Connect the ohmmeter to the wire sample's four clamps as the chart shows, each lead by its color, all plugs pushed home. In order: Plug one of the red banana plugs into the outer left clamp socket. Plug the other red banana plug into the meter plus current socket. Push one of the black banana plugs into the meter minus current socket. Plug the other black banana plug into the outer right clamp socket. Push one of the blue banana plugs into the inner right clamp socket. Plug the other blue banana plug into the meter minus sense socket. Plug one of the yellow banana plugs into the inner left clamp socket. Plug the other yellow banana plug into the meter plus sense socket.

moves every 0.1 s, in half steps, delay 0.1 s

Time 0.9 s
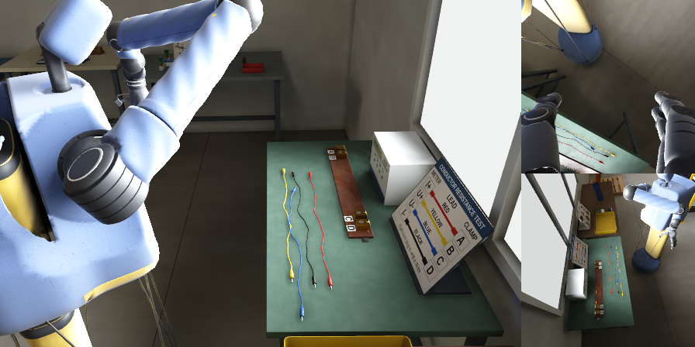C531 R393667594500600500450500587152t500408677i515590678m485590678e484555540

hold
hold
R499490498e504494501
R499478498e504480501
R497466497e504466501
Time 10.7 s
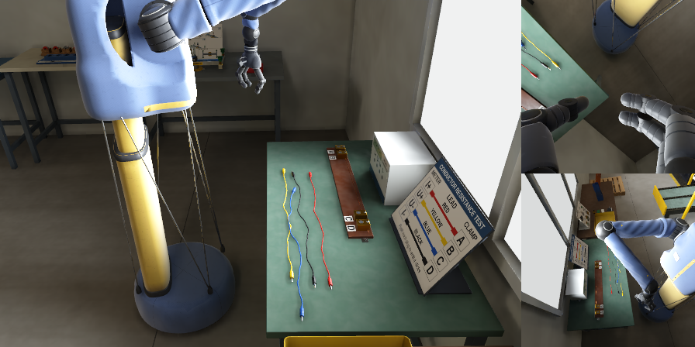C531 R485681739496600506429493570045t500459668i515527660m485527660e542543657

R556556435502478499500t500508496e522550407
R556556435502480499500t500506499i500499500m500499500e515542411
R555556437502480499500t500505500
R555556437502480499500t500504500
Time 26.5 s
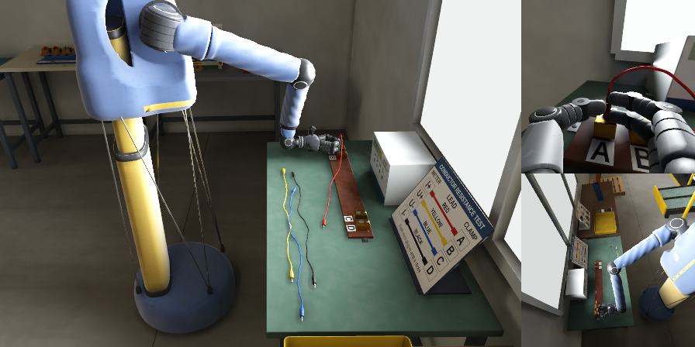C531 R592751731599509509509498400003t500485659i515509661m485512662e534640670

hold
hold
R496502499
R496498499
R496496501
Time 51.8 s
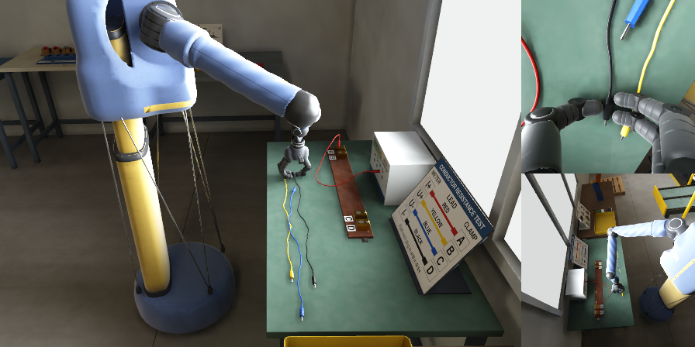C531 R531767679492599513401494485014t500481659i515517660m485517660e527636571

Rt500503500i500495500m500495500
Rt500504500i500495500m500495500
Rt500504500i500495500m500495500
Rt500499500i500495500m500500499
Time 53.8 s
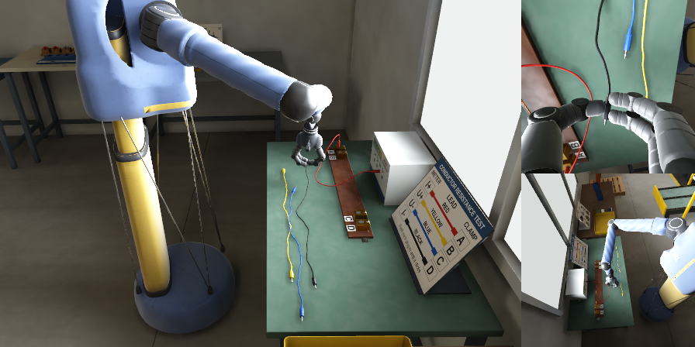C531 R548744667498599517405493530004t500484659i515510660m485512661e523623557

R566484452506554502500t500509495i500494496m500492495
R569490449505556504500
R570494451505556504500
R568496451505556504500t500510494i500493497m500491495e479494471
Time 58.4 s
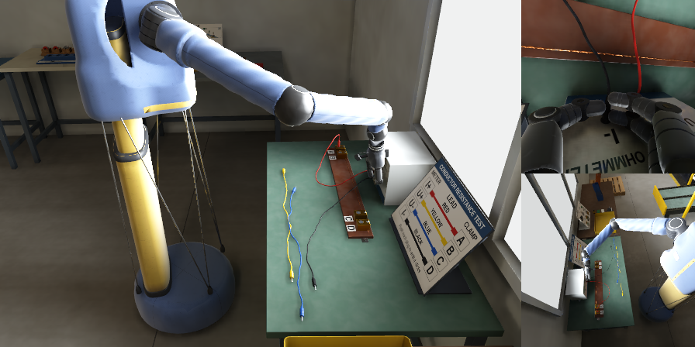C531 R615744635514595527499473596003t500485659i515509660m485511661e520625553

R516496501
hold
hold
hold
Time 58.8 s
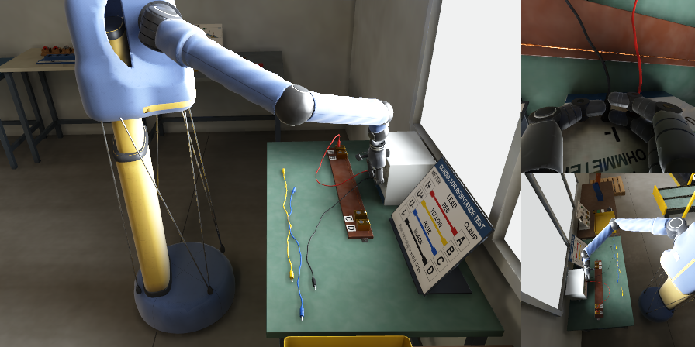C531 R616744635514595527499473596003t500485659i515509660m485512661e520625553

R510496501
hold
hold
R512494501
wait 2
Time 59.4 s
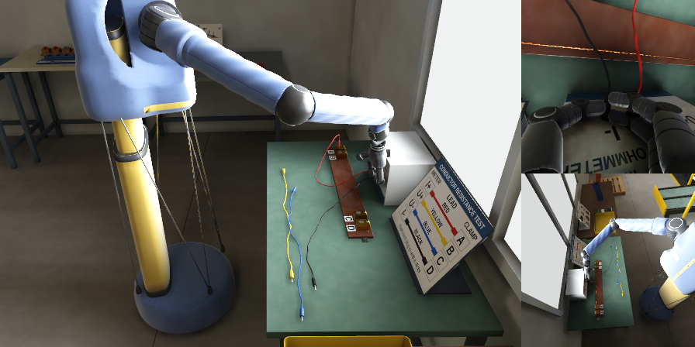C531 R616744635514595527499473596003t500485659i515509660m485512661e520625554

hold
R504494501
R498494501
R496494501
hold
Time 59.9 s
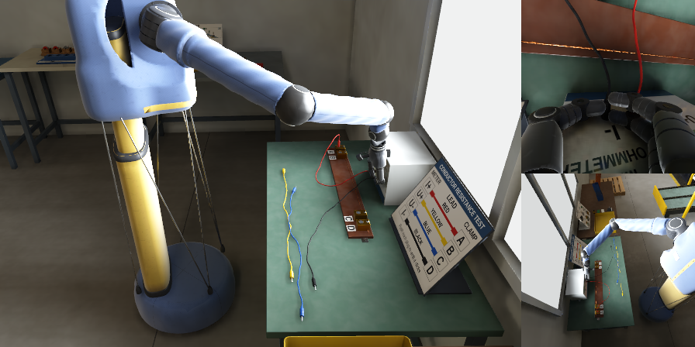C531 R616744635514595527498473596003t500485659i515509660m485512661e520625553

R495494503
hold
R496496501
hold
Rm500487493
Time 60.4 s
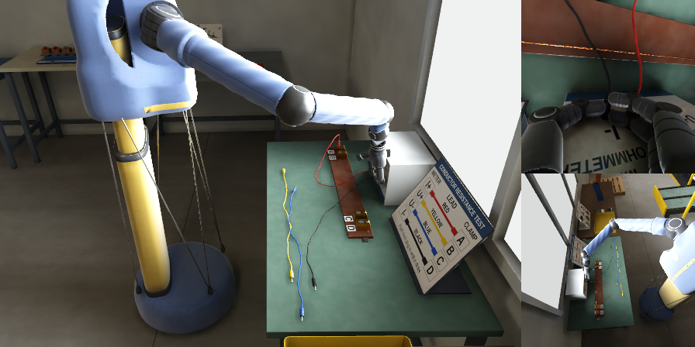C531 R616744635514595527499473596003t500485659i515509660m485512661e520625553

Rt500509494i500495496m500493495
R498496501t500500497i500505498m500503497
Rt500493500i500510500m500509499
R498494501t500491500i500512500m500510499
Ri500509501m500510501
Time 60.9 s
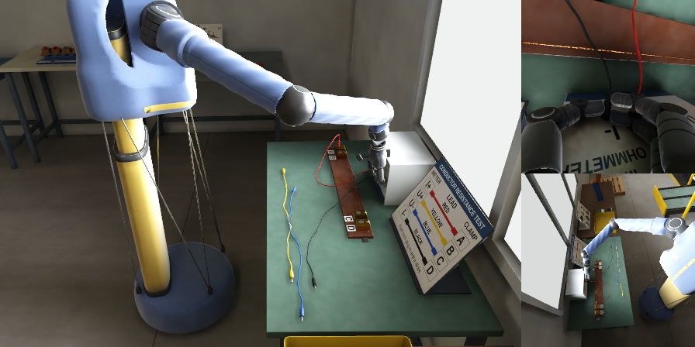C531 R616744635514595527499473596012t500481658i515516659m485516659e520625553

Rt500497500m500507500
R498496501
hold
Rm500500501
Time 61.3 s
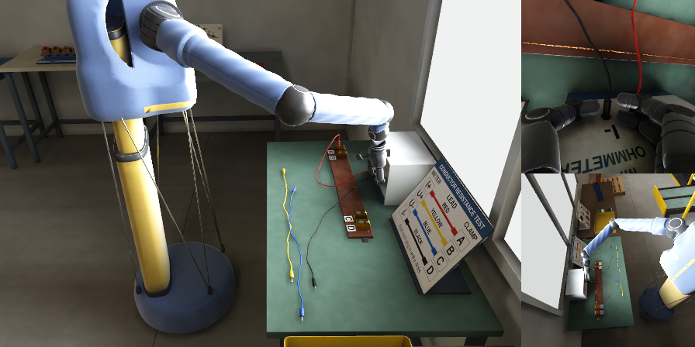C531 R616743635514595527499473596024t500476659i515522660m485525660e520625553

Rm500498500
Rt500506500i500496500m500496500
R494496500t500505500i500495500m500495500
R490498499t500504500m500495500
R490498499t500503500i500495500m500495500
Ri500495500m500495500
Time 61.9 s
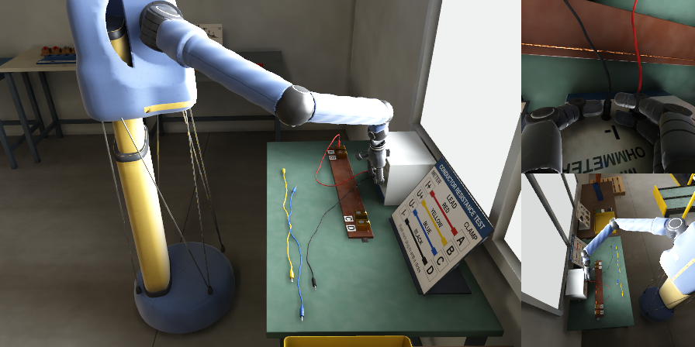C531 R615743634514595527499473596015t500481659i515518660m485520660e519625552

Rt500503500i500495500m500495500
Rt500503500i500495500m500495500
Rt500504500i500495500m500495500
Rt500504500i500495500m500495500
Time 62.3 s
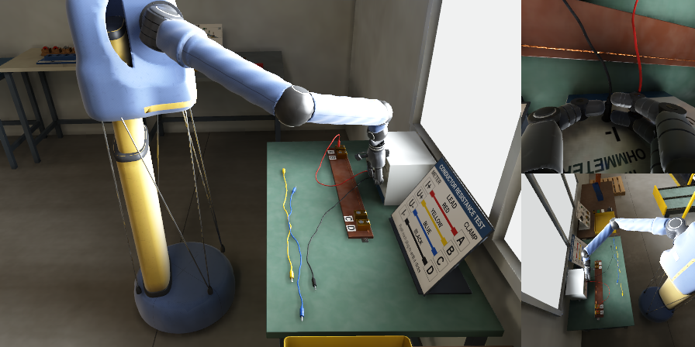C531 R615744634514595527499473596006t500484659i515512660m485514660e519625552

Rt500500499i500500501m500499499
Rt500505496i500496497m500495497
Rt500510494i500492495m500491495
Rt500514492i500489494m500488494
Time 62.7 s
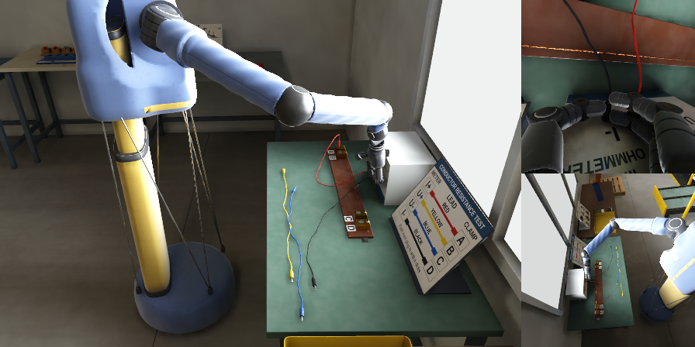C531 R615743634514595527499473596004t500485659i515510660m485513661e519625552

hold
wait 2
R501496502
R503496503
R508496502
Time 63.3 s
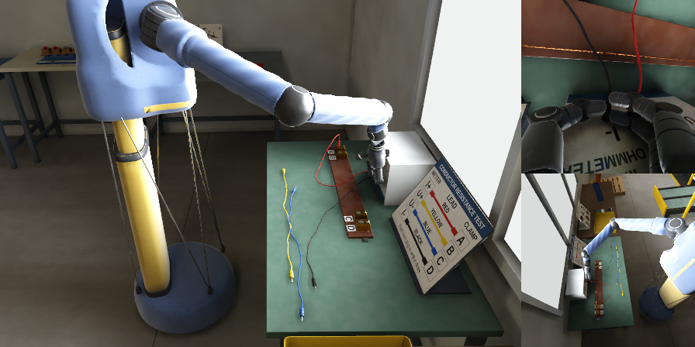C531 R615743634514595527499473596003t500486659i515510661m485513661e519625552

R512496501
R512496501
R512496501
hold
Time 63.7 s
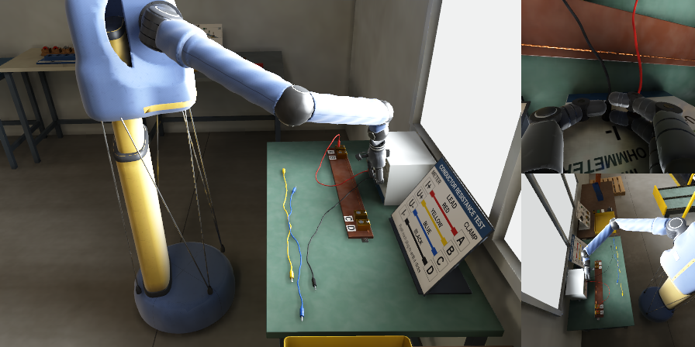C531 R615743634514595527499473596003t500486659i515510661m485513661e520625553

hold
R512494503
hold
R514494502
hold
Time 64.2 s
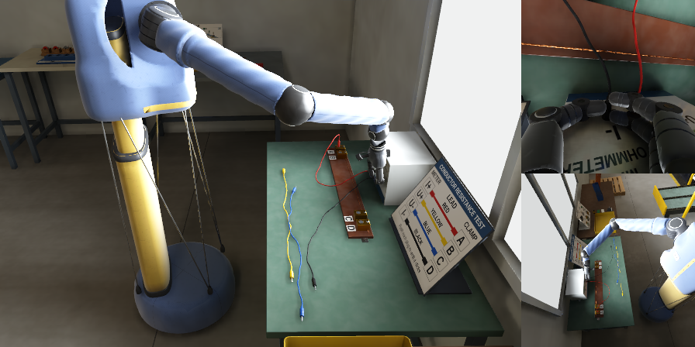C531 R616744634514595527499473596003t500486659i515510661m485513661e520625553

hold
hold
R505494504e503494503
R499494502
R497494503
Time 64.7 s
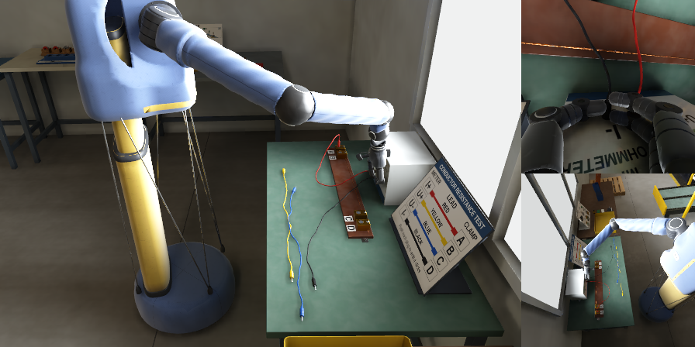C531 R616744634514595527499473596003t500486659i515510661m485513661e520624553

R495494503
hold
hold
R497496503t500512492i500491494m500489494
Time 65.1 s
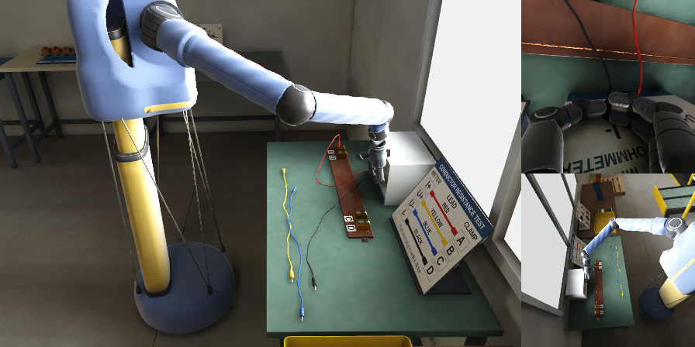C531 R616743634514595527499473596003t500485659i515510661m485513661e520624552

Rt500504496i500499497m500497496
R498496501t500494500i500508499m500506498
R498494501t500491499i500510499m500509499
Rt500490501i500512501m500510501
Rt500495500i500507501m500505501
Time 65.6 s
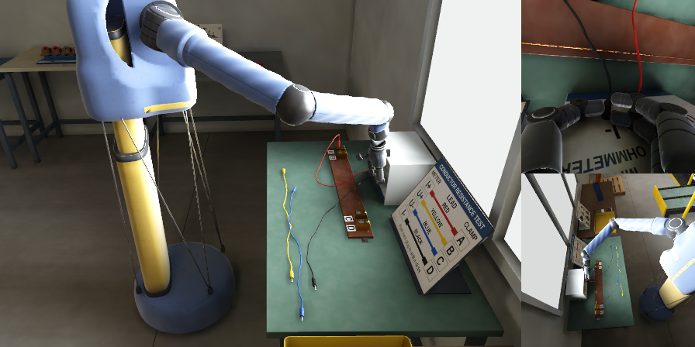C531 R616743634514595527499473596012t500481659i515516659m485517659e520624552

Rt500499500i500503500
hold
R498496501
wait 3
R493480496t500499500i500501501m500502500
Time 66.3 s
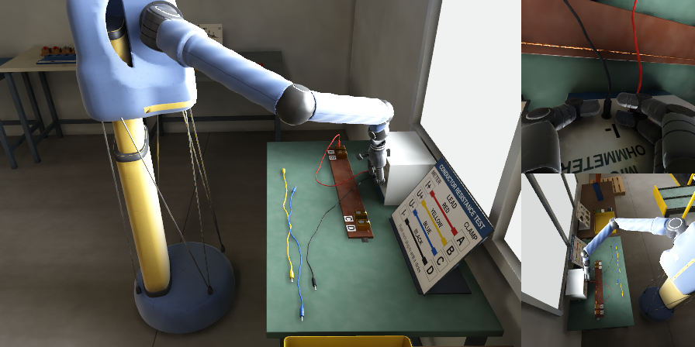C531 R616743634514595527499473596023t500476659i515522660m485522660e520624552

R484462489
R464448479i500501500
R445448468499504502500t500499500i500501500
R428464444499510504500
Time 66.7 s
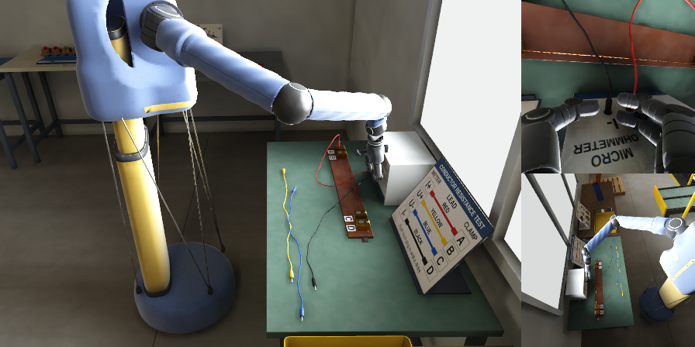C531 R611736631515595527499473596025t500476659i515523660m485523660e517621547

R417486427498514506500
R416502416500518506500e435484429
R418506414500518506500e430480430
R419508412500518506500e433482437
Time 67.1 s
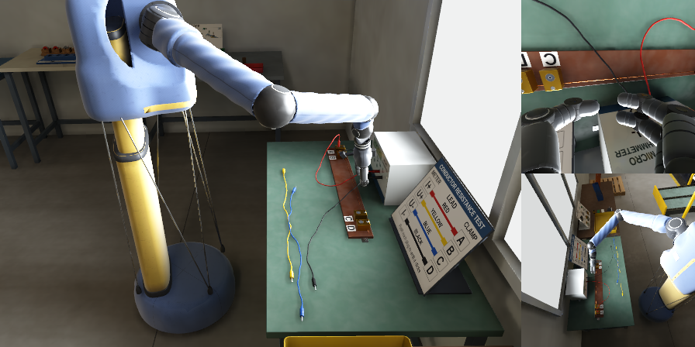C531 R595733615515596524511474596025t500475659i515523660m485524660e504616532

R419510411498520506500
R424508408498522506500
R427506405500522508500
R436502403500522506500
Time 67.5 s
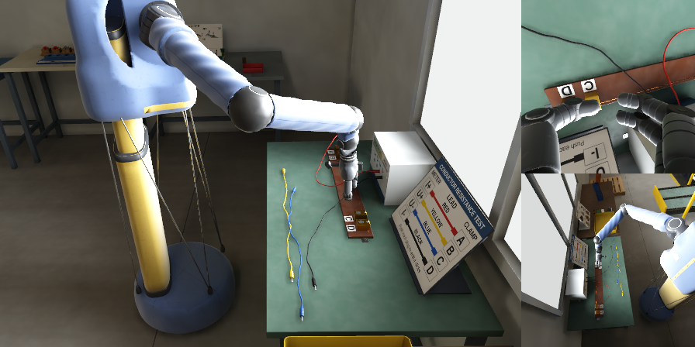C531 R579736596514597521526476593026t500475659i515523660m485524660e489612518

R441502400498522506500
R445500395498524506500
R449500394498526508500
R449504394496532507500
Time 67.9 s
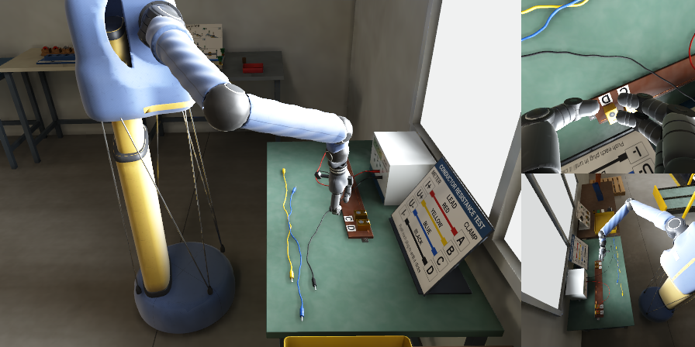C531 R567737573513597518543478587026t500475659i515523660m485524660e474606508

R448510398493538509500
R444516399491546508500
R442520404490550507500
R441524408488552507500
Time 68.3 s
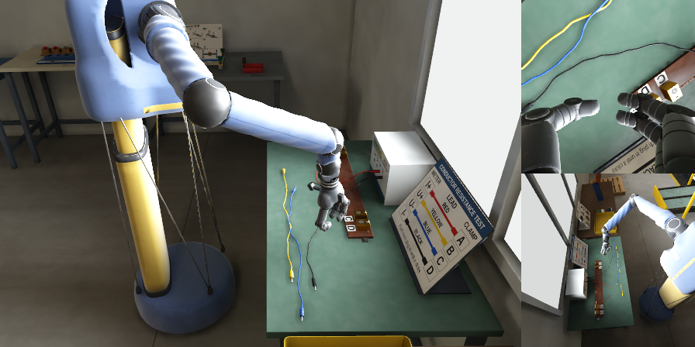C531 R556740551512599510569484571026t500475659i515523660m485524660e462600502

R443528415488554507500
R442532417486556504500
R446534420485556502500
R448538421485554500500
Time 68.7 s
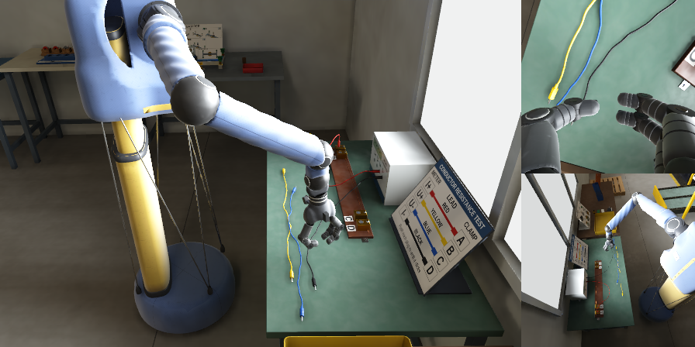C531 R544747532509600497592493539026t500475659i515523660m485524660e456597499

R453542424486548498500
R469546441490532497500
R486544461494516498500
R498532479
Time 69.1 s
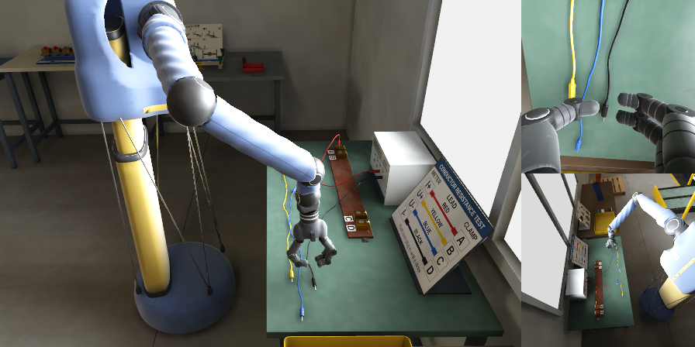C531 R536757517508599487599494511026t500475659i515523660m485524660e453598498

R499518487
R499506496
R498500499
hold
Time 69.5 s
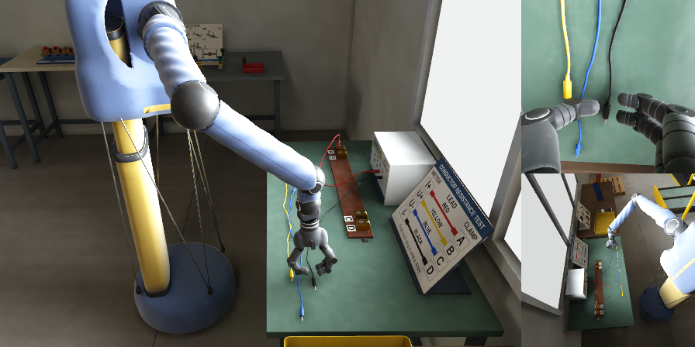C531 R537761514507599486599494510026t500475659i515523660m485524660e455600499

hold
hold
R499500502500502500500e510500503
R498502499500506500500
R501504496500508500500
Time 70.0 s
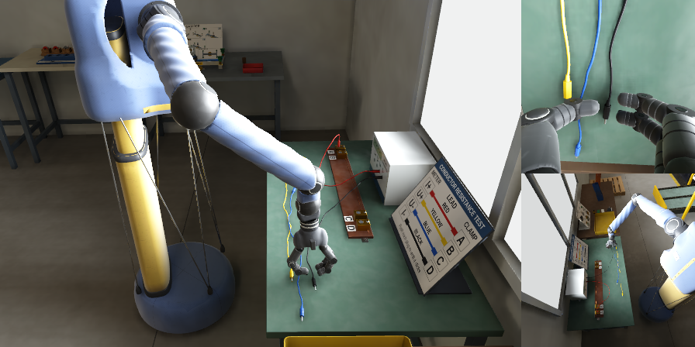C531 R536761514507599486599494510026t500475659i515523660m485524660e456600499

R498506493
R500506494
R498504493
R497504495
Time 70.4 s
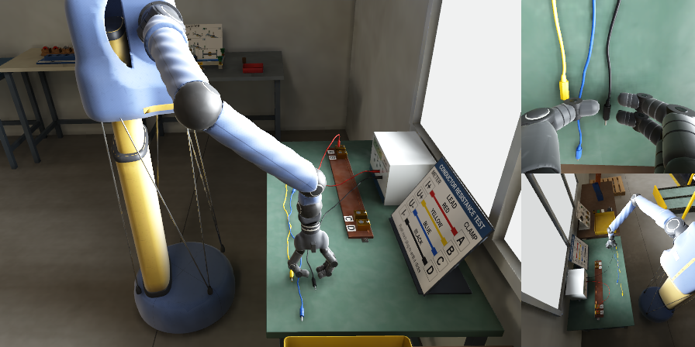C531 R537763513507599486600494507026t500475659i515523660m485524660e457601500

R498506493
R500506494
R500504494
R499502496
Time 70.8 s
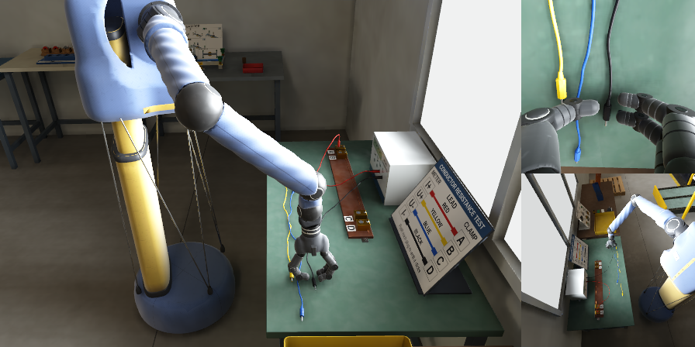C531 R537765511507599486600494507026t500475659i515523660m485524660e457602500

R499502496
R499502498501500498500
R499502498
R499500498
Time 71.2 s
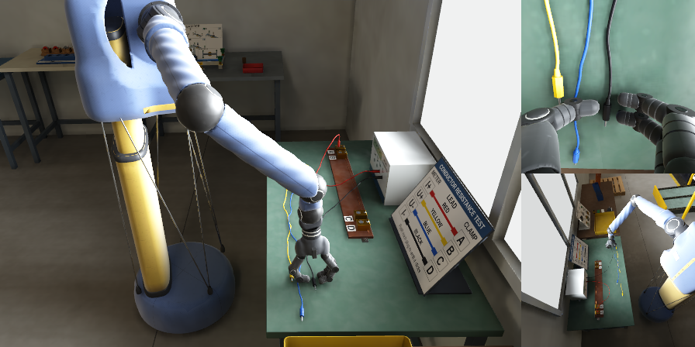C531 R537766510507599486600494507026t500475659i515523660m485524660e458602500

R498496501
hold
hold
hold
hold
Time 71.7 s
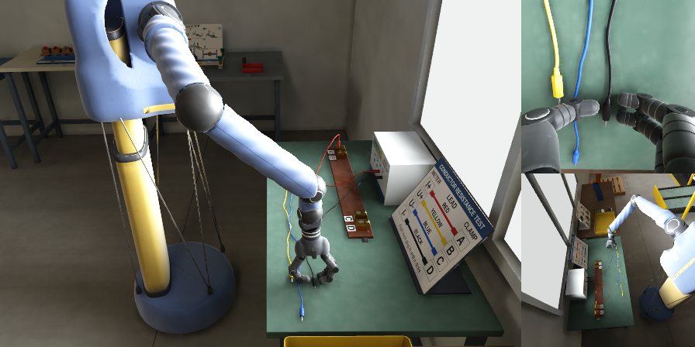C531 R537766510507599487600493507025t500475658i515523660m485524660e457602500

hold
Rt500504500i500496500m500496500
R498494501t500505500i500495500m500495500
Rt500505500m500495500
Rt500503500i500495500m500495500
Rt500503500i500495500m500495500
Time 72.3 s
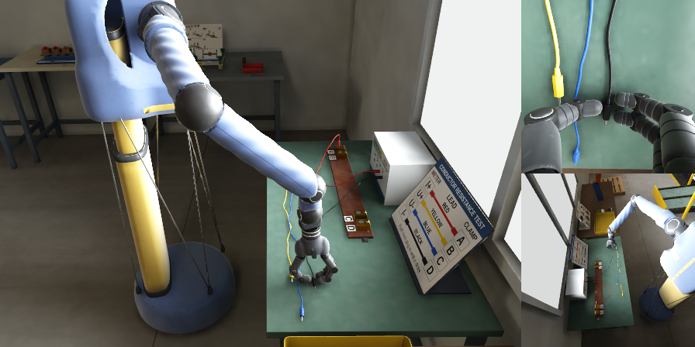C531 R537766510507599487600493507016t500480658i515519660m485519660e457602500

Rt500503500i500495500m500495500
Rt500503500i500495500m500495500
Rt500504500i500495500m500495500
Rt500504500i500495500m500495500
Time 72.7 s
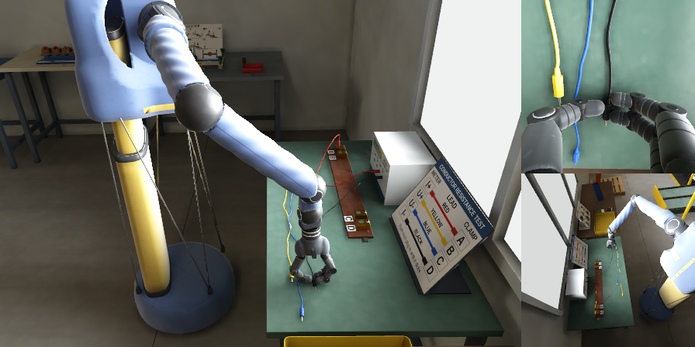C531 R537766510507599486600493507007t500483659i515513660m485513660e457602500

Rt500499500i500495500m500499500
Rt500500499i500499499m500498499
Rt500506497i500496497m500495497
Rt500505498i500498498m500496498
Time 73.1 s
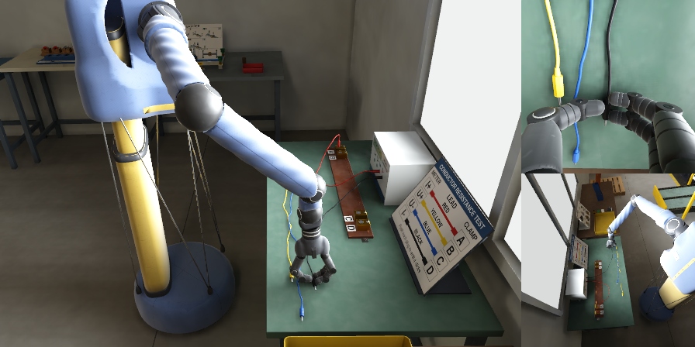C531 R537766510507599486600493507005t500483659i515510660m485511661e457602500

hold
Rt500505498i500497499
Rm500495498
Rt500506497i500496498
hold
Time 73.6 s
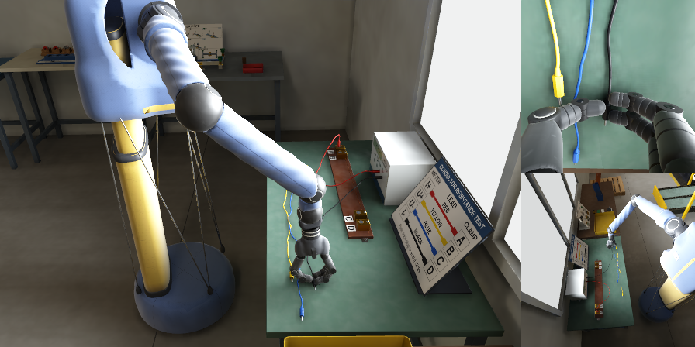C531 R537766510507599486600493507004t500484659i515510660m485512661e457602500

R498488501t500507497i500495498m500494497
R498476501
R499456502t500508496i500495497m500493496
R499440502
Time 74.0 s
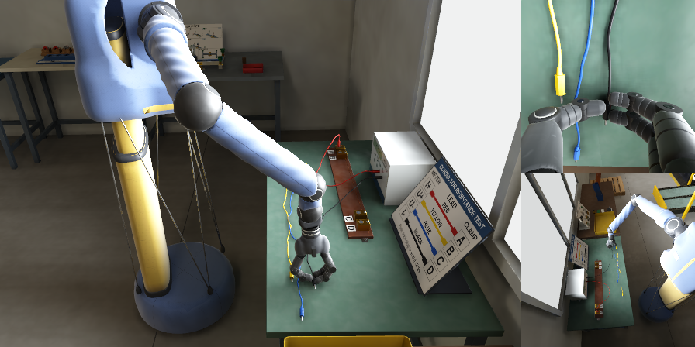C531 R537764510507599486600493507003t500485659i515510660m485512661e456601500

R506426516502508492500t500509495i500494497m500491496
R518420532506520479500
R529424550511530468500t500510494i500493496m500491495
R537430560515536461500
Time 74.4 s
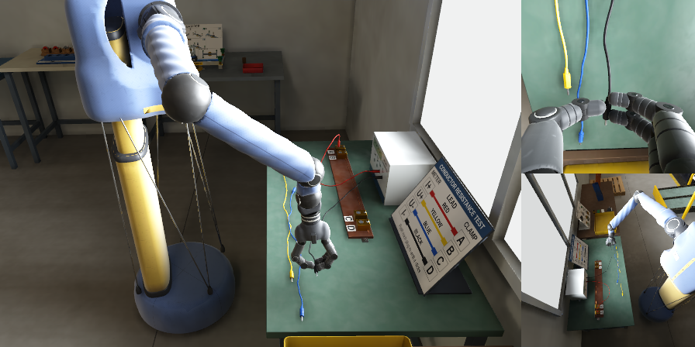C531 R539750513513598487599486500003t500485659i515509660m485512661e449593497

R539440567520536458500t500511494i500492496m500490495
R539448567523538457500
R539460567527536458500t500512493m500489494
R537468567529536456500i500491495m500488493
